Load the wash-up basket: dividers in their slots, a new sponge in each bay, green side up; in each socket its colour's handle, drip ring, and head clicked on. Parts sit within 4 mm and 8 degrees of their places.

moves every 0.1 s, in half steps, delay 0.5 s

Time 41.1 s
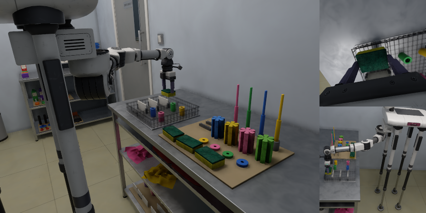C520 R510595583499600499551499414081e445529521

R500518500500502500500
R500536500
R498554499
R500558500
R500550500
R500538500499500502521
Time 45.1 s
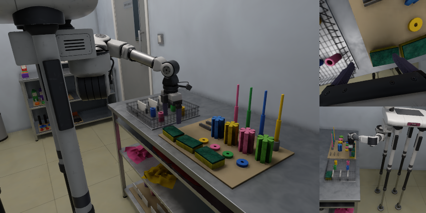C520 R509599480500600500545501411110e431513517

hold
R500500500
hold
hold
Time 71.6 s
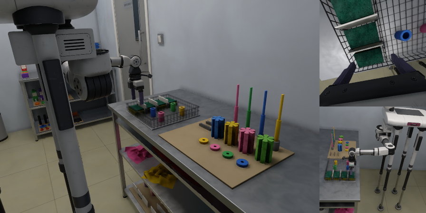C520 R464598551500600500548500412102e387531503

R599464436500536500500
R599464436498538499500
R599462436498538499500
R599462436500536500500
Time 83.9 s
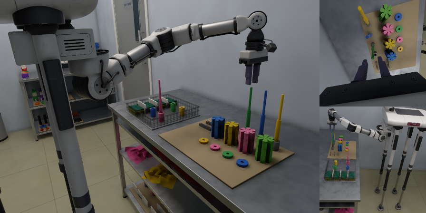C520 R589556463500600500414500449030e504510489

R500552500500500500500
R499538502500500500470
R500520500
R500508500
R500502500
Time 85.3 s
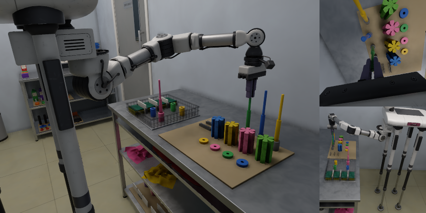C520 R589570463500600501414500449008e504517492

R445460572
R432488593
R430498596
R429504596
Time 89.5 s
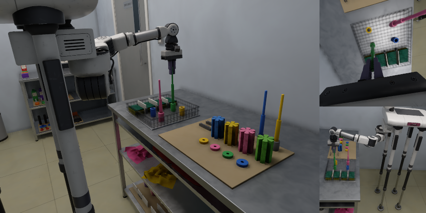C520 R515560552499600500414499449008e433516518

R500526500500500500522
R500514500
R500506500
hold
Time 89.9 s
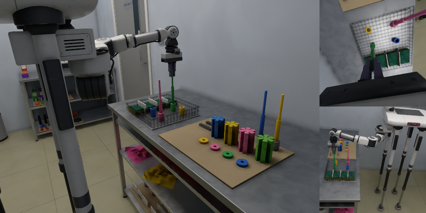C520 R515564552498600500414499449008e433518519

hold
hold
hold
hold
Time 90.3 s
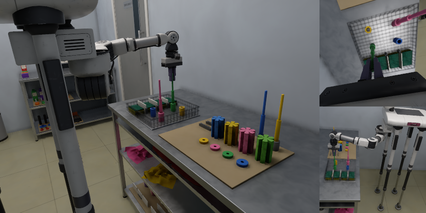C520 R515570552499600500414499449008e432521519

hold
hold
hold
hold
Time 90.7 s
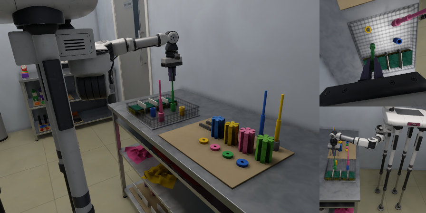C520 R515570552499600500414499449008e432521519

hold
R500478500
R501454498
R510424487
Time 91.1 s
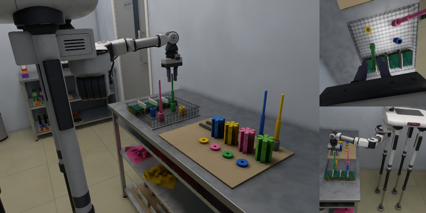C520 R515570552499600500414499449030e432521519

R521412472
R544428447
R561460424
R572488409498500499500
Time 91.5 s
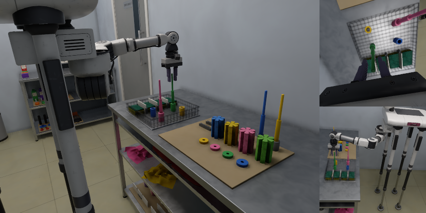C520 R515569552498600500414499449030e432521519

R574498408e548484494
R574500408
R575500406
R573500405
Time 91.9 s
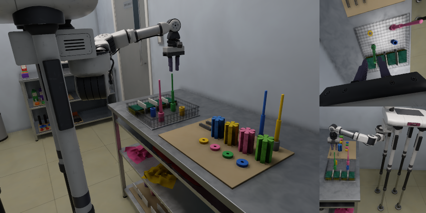C520 R519554547499600501414499449030e436513517

R573500405
R574500408
R574500408
R574500408
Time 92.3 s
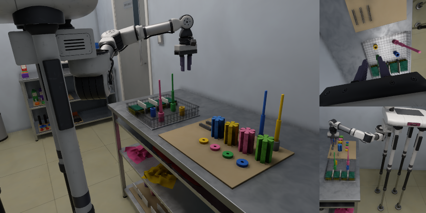C520 R533552529499600500414499449030e446509516

R575500406501500498500
R575500406
R572500407
R572498407
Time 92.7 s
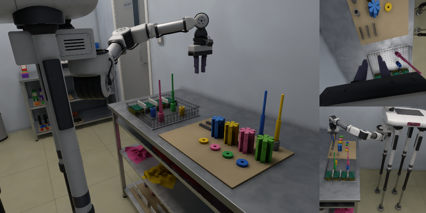C520 R548552510499600500414499449030e460508514

R572500407
R574500408
R574500408499500497500
R574500408
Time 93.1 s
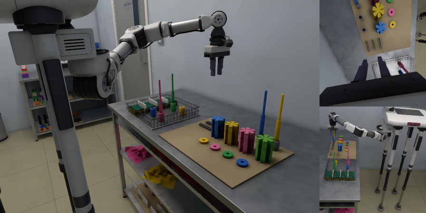C520 R561552494499600501414500449030e476507508

R572500409
R566502417
R556506430
R537514455
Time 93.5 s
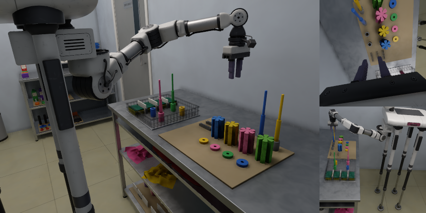C520 R578552473499600501414500449030e493507498

R518522477
R507518494
R501508498
hold
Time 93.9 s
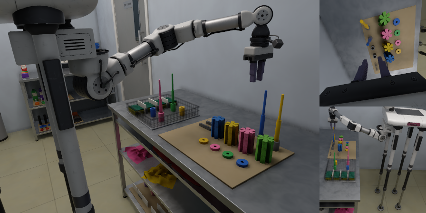C520 R592552455499600501414500449030e508508483

hold
R500500500
hold
hold
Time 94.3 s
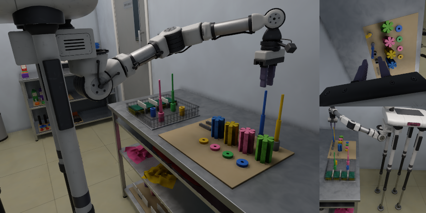C520 R597556449500600501414500449030e513510478

R502518501
R502536501499500502500
R502554501
R500558500
R500552500
R499538502500500500470
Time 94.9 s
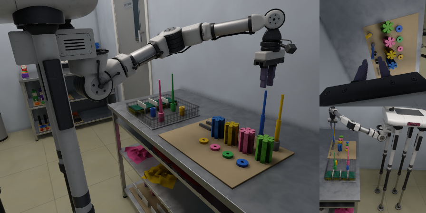C520 R597556449500600501414500449030e513510478

R500522500
R500510500
hold
R500500500
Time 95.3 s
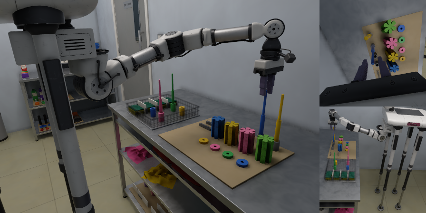C520 R598563449499600500414499449030e513515479

hold
hold
hold
R500478500
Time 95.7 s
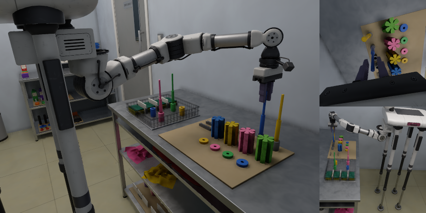C520 R597570449499600500414499449017e514517480

R500452500
R495420502
R486406512
R460424537
R434460563
R418490580
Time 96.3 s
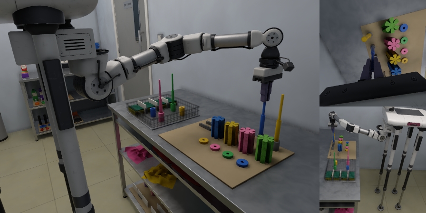C520 R597570449499600500414499449008e513517480

R414498583
R414502583
R413504582
R413504582
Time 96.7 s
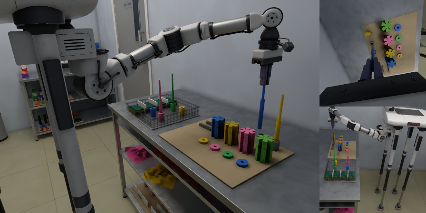C520 R594553451499600500414500449008e510509481

R413504582
R413504582
R411504581e400496540
R410502579
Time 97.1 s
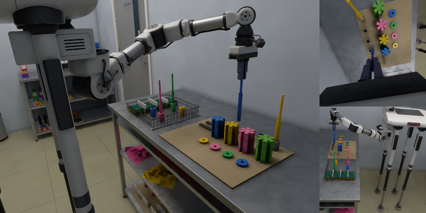C520 R578552468500600500414500449008e494506497

R409502576
R408504574
R406504573
R404502572
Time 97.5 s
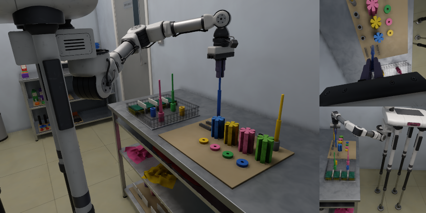C520 R560552484500600500414500449008e474507508

R404502572
R405502570
R403502569
R403502569
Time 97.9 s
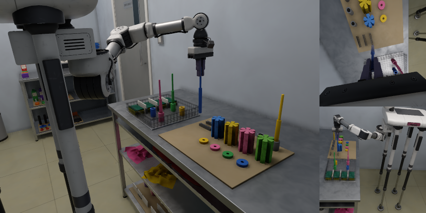C520 R542553499500600500414500449008e454507514

R404502568
R410502562
R422502556
R441502542
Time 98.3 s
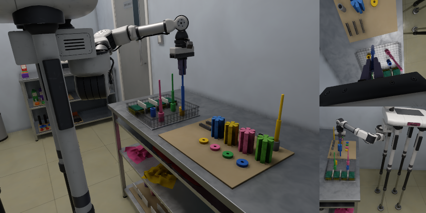C520 R523553513500600500414500449008e434510516

R460500528
R481500514
hold
hold
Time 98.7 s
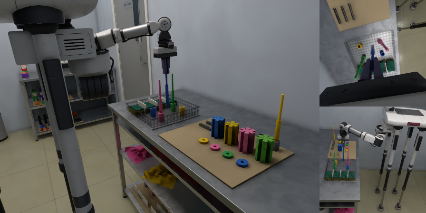C520 R504554527500600500414500449008e416513514

R500500500
hold
hold
R484502502
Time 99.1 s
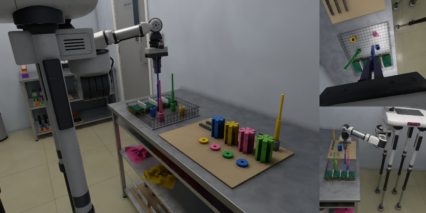C520 R495554533500600500414499449008e409515512

R465504505
R454506506
R458508506
R474514504
R490520502
R497522501
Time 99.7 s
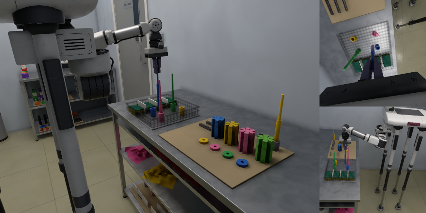C520 R494554533499600500414499449008e409515512

R500522500
R500514500
hold
hold
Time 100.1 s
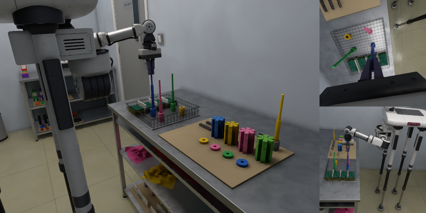C520 R486555534500600500414500449008e402517509

R500512500
R500526500
R500540500
R499542502
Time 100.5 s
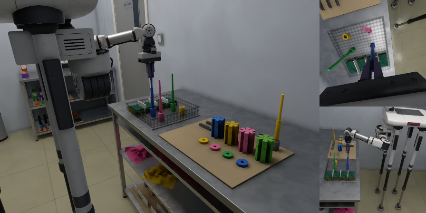C520 R486560534500600500414499449008e401519509

R498536499
R500526500502500501522
R500514500
hold
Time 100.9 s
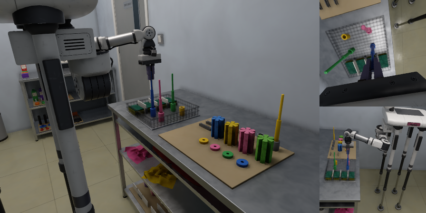C520 R486563534500600500414499449008e401520510

hold
hold
hold
R500500500
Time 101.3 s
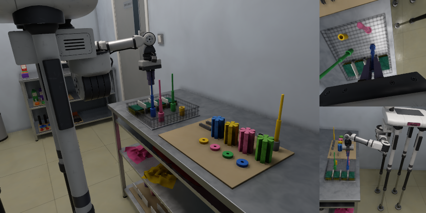C520 R486569534499600500414499449008e400523510

hold
hold
R500478500
R503452497
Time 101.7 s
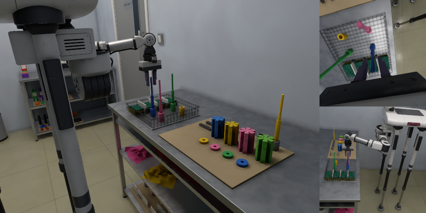C520 R486570534499600500414499449030e400524510

R513422490
R527412477
R551430457
R575462436
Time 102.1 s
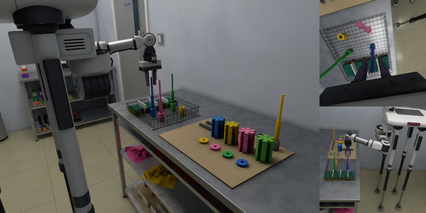C520 R486570534499600500414499449030e400524510

R589488425
R591498424
R590500423
R591500424
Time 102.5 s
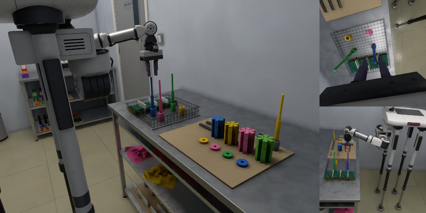C520 R489555532499600500414500449030e403517510

R592500422
R592500422
R591500424e595478497
R591500424e597480492
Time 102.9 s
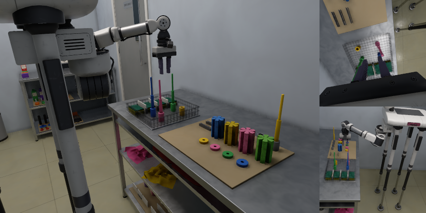C520 R504552519499600501414499449030e416511513

R591500424e599484488
R591500424e601490482
R591500424e607508483
R591500424e610524482
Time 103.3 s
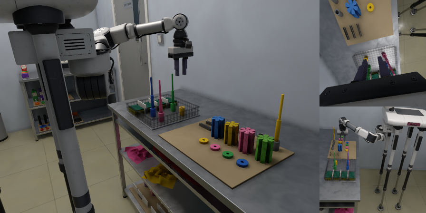C520 R525552502499600501414499449030e435507515

R591500424
R591500424499500497500
R591498424
R591498424
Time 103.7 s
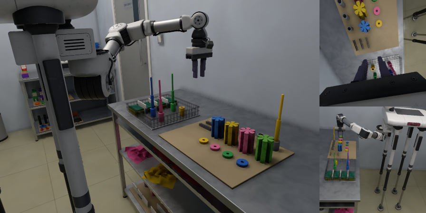C520 R543552487498600501414499449030e455504513

R591500426
R591500424
R591500424
R591500424
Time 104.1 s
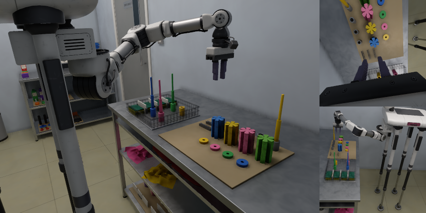C520 R561552471499600500414499449030e477506507

R591500426
R588500427
R581502432
R569506445
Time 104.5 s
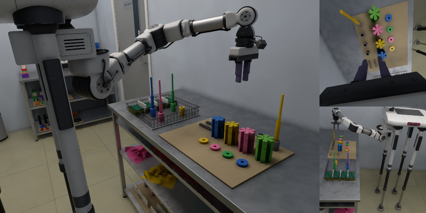C520 R580552456499600500414499449030e496507495

R545518465
R524524484
R508518497
hold
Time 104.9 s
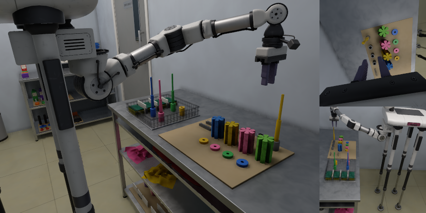C520 R597552441499600500414499449030e513509476

hold
hold
hold
R502518501
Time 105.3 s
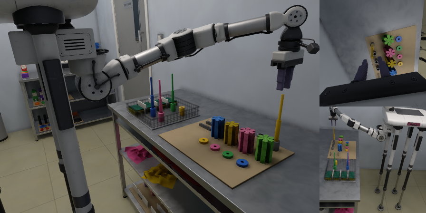C520 R606556435499600501414499449030e521512462

R502538501
R501556503
R501558503
R500552500
R500538500500500500470
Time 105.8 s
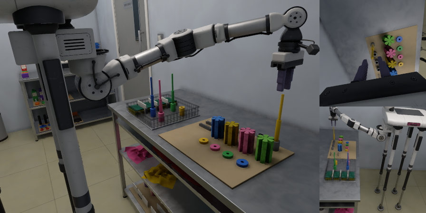C520 R606556435499600501414500449030e522513463

R500522500
hold
R500502500
hold
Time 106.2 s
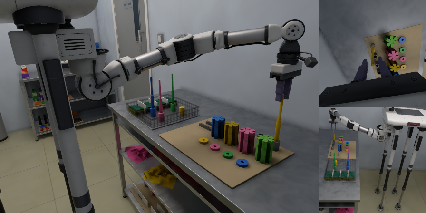C520 R606567435499600501414500449030e522517465

hold
hold
hold
R500478500
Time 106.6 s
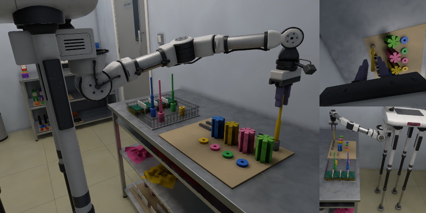C520 R606571435499600501414500449020e522519466

R500454500
R497420503
R488408512
R469424541
R448458571
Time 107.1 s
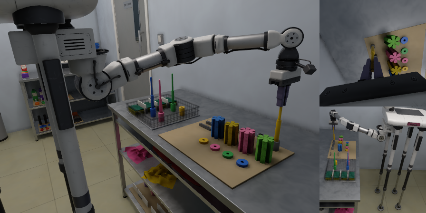C520 R606571435499600500414500449008e522519466

R434488594
R430498596
R430504596
R430504596
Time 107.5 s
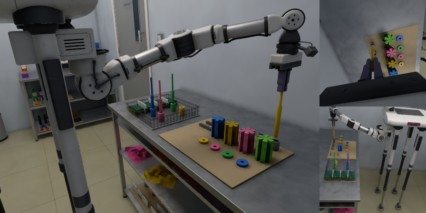C520 R604555436500600501414500449008e521513465

R430504596
R430502596
R431502595
R429504594
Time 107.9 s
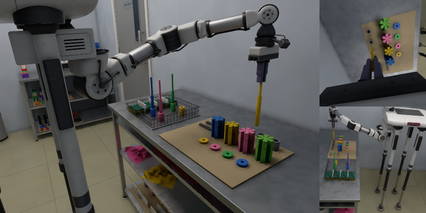C520 R592552454500600500414500449008e510509482

R429504594
R430504596
R430502596
R430504596
